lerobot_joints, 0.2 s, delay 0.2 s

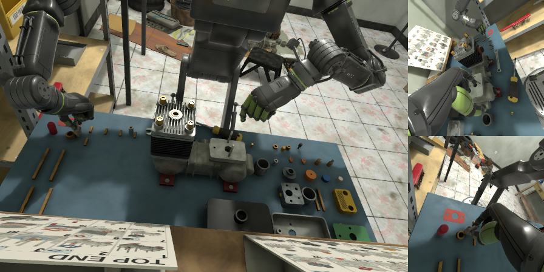R joints 49 58 -65 70 94 -104 -147, 365 -424 52, 0 0 -100, -91 42 0, 0, tips 15 37 124, 16 57 125, 6 44 72, -10 40 64, -21 39 57. L joints 40 40 -46 124 67 -77 -8, 371 72 182, 0 0 -100, -31 95 0, 39, tips 15 -10 124, 15 -84 125, 7 -43 74, -10 -40 66, -21 -39 60. Torso joints 454. Base. Camera 892 -154 662, -66 13 -74, -1 98 18
{"right_j1.pos": 49.2, "right_j2.pos": 57.9, "right_j3.pos": -64.5, "right_j4.pos": 69.5, "right_j5.pos": 94.0, "right_j6.pos": -104.3, "right_j7.pos": -146.7, "right_grip.pos": 0, "right_thumb_x.pos": 15.2, "right_thumb_y.pos": 37.2, "right_thumb_z.pos": 124.0, "right_index_x.pos": 15.8, "right_index_y.pos": 57.5, "right_index_z.pos": 125.2, "right_middle_x.pos": 6.5, "right_middle_y.pos": 43.6, "right_middle_z.pos": 72.1, "right_ring_x.pos": -10.0, "right_ring_y.pos": 40.2, "right_ring_z.pos": 63.8, "right_little_x.pos": -21.2, "right_little_y.pos": 39.1, "right_little_z.pos": 57.3, "left_j1.pos": 40.4, "left_j2.pos": 40.1, "left_j3.pos": -46.4, "left_j4.pos": 124.0, "left_j5.pos": 67.2, "left_j6.pos": -77.1, "left_j7.pos": -7.8, "left_grip.pos": 41, "left_thumb_x.pos": 14.8, "left_thumb_y.pos": -9.6, "left_thumb_z.pos": 124.1, "left_index_x.pos": 15.1, "left_index_y.pos": -84.3, "left_index_z.pos": 125.2, "left_middle_x.pos": 6.6, "left_middle_y.pos": -43.4, "left_middle_z.pos": 74.4, "left_ring_x.pos": -9.8, "left_ring_y.pos": -40.1, "left_ring_z.pos": 66.1, "left_little_x.pos": -21.2, "left_little_y.pos": -39.3, "left_little_z.pos": 59.8, "t1.pos": 453.5, "forward.pos": 0.0, "left.pos": 0.0, "turn_left.pos": 0.0}

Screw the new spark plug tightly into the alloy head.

{"right_j1.pos": 50.7, "right_j2.pos": 59.9, "right_j3.pos": -63.2, "right_j4.pos": 73.0, "right_j5.pos": 95.3, "right_j6.pos": -107.0, "right_j7.pos": -144.3, "right_grip.pos": 1, "right_thumb_x.pos": 17.2, "right_thumb_y.pos": 53.9, "right_thumb_z.pos": 118.1, "right_index_x.pos": 18.9, "right_index_y.pos": 41.5, "right_index_z.pos": 119.2, "right_middle_x.pos": 6.5, "right_middle_y.pos": 43.7, "right_middle_z.pos": 67.2, "right_ring_x.pos": -9.9, "right_ring_y.pos": 40.0, "right_ring_z.pos": 59.0, "right_little_x.pos": -20.4, "right_little_y.pos": 39.7, "right_little_z.pos": 53.7, "left_j1.pos": 40.4, "left_j2.pos": 40.2, "left_j3.pos": -46.4, "left_j4.pos": 124.0, "left_j5.pos": 67.2, "left_j6.pos": -77.1, "left_j7.pos": -7.8, "left_grip.pos": 41, "left_thumb_x.pos": 14.8, "left_thumb_y.pos": -8.8, "left_thumb_z.pos": 124.8, "left_index_x.pos": 15.2, "left_index_y.pos": -84.5, "left_index_z.pos": 125.2, "left_middle_x.pos": 6.6, "left_middle_y.pos": -43.3, "left_middle_z.pos": 73.6, "left_ring_x.pos": -9.9, "left_ring_y.pos": -40.1, "left_ring_z.pos": 65.2, "left_little_x.pos": -21.1, "left_little_y.pos": -39.3, "left_little_z.pos": 59.8, "t1.pos": 453.6, "forward.pos": 0.0, "left.pos": 0.0, "turn_left.pos": 0.0}
